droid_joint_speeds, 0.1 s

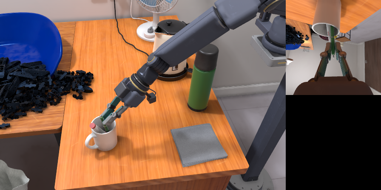R joints -41 63 -36 89 129 22 -112, 721 176 147, 69 17 -71, -36 93 -12, 11. Camera 678 706 727, -9 -73 -68, -99 12 0

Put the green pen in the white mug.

[-0.06, 0.21, -0.10, -0.01, 0.27, 0.14, -0.11, 1.00]
